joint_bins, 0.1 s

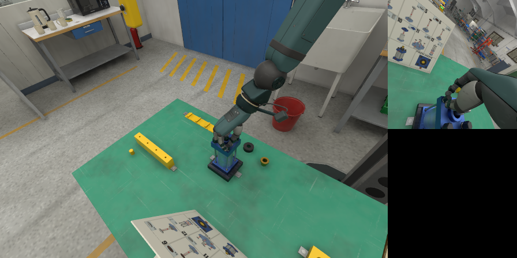R joints -58 69 83 -9 0, 385 556 183, 0 0 -100, 52 85 0, 0, tips 10 35 125, 22 56 126, 7 44 71. Torso joints 937. Base. Camera 184 859 645, 52 -46 -72, -73 -67 -11

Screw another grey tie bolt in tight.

128 128 128 128 128 0 128 128 128 127 127 127 128 128 128 128 128 128 128
